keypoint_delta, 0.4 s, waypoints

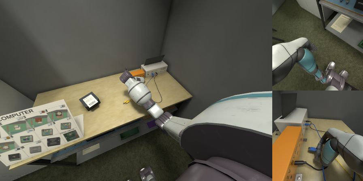R 31 668 672, -2 91 42, 100 0 6, 0, tips 24 46 134, 28 66 136, 9 55 83. L -233 845 -151, 47 88 7, 88 -47 6, 119, tips 21 14 152, 30 -130 154, 6 -130 154. Base. Head -31 49. Camera 1496, 0 76 66, 100 0 0

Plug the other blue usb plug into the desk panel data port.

R492488518478499491476499501t500505497i501495497m500501498 L500500500t500500500i500500500m500500500 B500500500
